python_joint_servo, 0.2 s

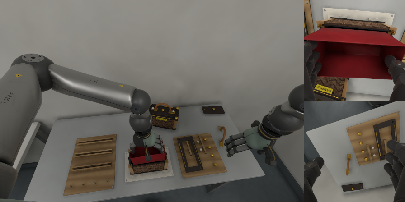R joints 117 69 -130 128 -72 -2 55, 393 -347 269, 1 1 -100, 0 100 1, 108, tips 0 -64 145, 23 62 147, 0 62 147, -23 62 147. L joints 89 22 -109 117 -69 -10 105, 391 54 200, -1 -6 -100, -22 97 -5, 115, tips 0 64 146, 23 -69 147, 0 -68 147, -23 -68 147. Torso joints 927. Base. Camera 134 6 826, 66 6 -75, 9 -100 0
right.servo_j([2.044, 1.204, -2.271, 2.226, -1.259, -0.027, 0.959])
right.gripper.move(0.108)
right.move_thumb(0.000, -0.064, 0.145)
right.move_index(0.023, 0.062, 0.147)
right.move_middle(0.000, 0.062, 0.147)
right.move_ring(-0.023, 0.062, 0.147)
left.servo_j([1.546, 0.392, -1.909, 2.043, -1.208, -0.175, 1.835])
left.gripper.move(0.115)
left.move_thumb(0.000, 0.064, 0.146)
left.move_index(0.023, -0.069, 0.147)
left.move_middle(0.000, -0.068, 0.147)
left.move_ring(-0.023, -0.068, 0.147)
torso.move(0.927)
base.move(0.000, 0.000, 0.000)

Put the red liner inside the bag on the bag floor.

right.servo_j([2.043, 1.203, -2.271, 2.225, -1.259, -0.027, 0.960])
left.servo_j([1.546, 0.390, -1.911, 2.057, -1.209, -0.198, 1.847])
left.gripper.move(0.126)
left.move_thumb(0.000, 0.087, 0.137)
left.move_index(0.023, -0.080, 0.143)
left.move_middle(0.000, -0.079, 0.142)
left.move_ring(-0.023, -0.080, 0.142)
